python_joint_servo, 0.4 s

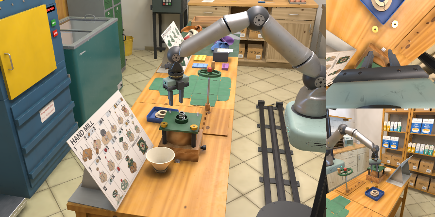R joints -7 42 5 78 -4 59 61, 644 106 168, 0 0 -100, -74 -67 0, 42. Torso joints 575. Base. Camera 382 1473 851, 20 -87 -46, -98 -22 -2
arm.servo_j([-0.118, 0.738, 0.090, 1.367, -0.072, 1.037, 1.056])
arm.gripper.move(0.042)
torso.move(0.575)
base.move(0.000, 0.000, 0.000)

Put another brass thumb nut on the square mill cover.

arm.servo_j([0.089, 0.794, 0.216, 1.457, -0.196, 0.913, 0.372])
